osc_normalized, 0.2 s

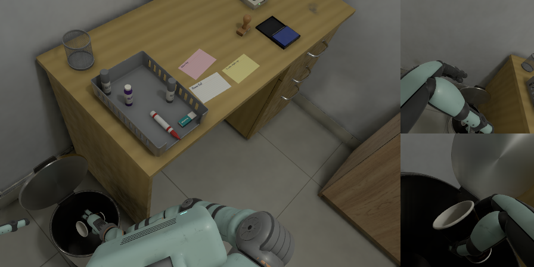R 626 -25 337, 37 15 -92, 93 -10 36, 46, tips 13 10 104, 17 69 106, 3 69 105. L 538 117 984, 18 -80 -57, -85 -42 32, 81, tips 13 10 103, 18 -89 104, 3 -89 105. Camera 241 57 1583, 27 -46 -85, -70 -69 15

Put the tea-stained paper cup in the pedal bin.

[0.005, -0.003, -0.002, 0.000, 0.000, 0.000, 0.22, 0.000, 0.000, 0.000, 0.000, 0.000, 0.000, 0.000, 0.000, 0.000, 0.000, 0.000, 0.000, 0.000, 0.000, 0.000, -1.00, 0.000, 0.000, 0.000, 0.000, 0.000, 0.000, 0.000, 0.000, 0.000]
